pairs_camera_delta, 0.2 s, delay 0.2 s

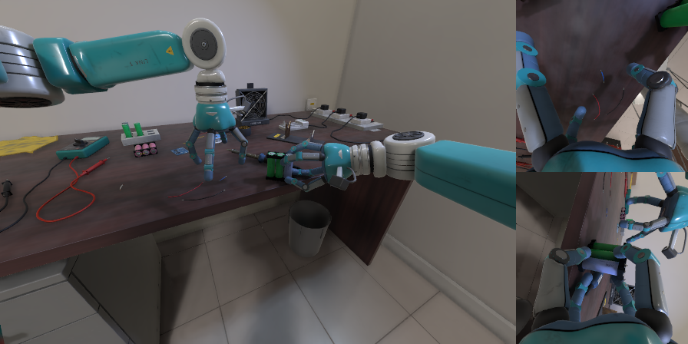R 76 -12 413, -87 8 48, 8 -94 32, 47, tips 0 -30 124, 30 0 123, 0 30 123, -30 0 123. L -91 -28 409, -1 87 49, 100 0 2, 85, tips 0 51 123, 96 0 108, 0 -47 123, -96 0 108. Camera 991, 0 -87 -49

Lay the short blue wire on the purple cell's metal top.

R: position x=+1 y=+0 z=+0 rotation rx=+0.0 ry=+0.1 rz=+0.0 grip=-17 thumb thumb_x=+0 thumb_y=+9 thumb_z=+0 index index_x=-9 index_y=+0 index_z=+0 middle middle_x=+0 middle_y=-9 middle_z=+0 ring ring_x=+9 ring_y=+0 ring_z=+0 | L: position x=+1 y=+10 z=+5 grip=-31 thumb thumb_x=+0 thumb_y=-12 thumb_z=-3 index index_x=+0 index_y=+0 index_z=+0 middle middle_x=+0 middle_y=+20 middle_z=-11 ring ring_x=+0 ring_y=+0 ring_z=+0
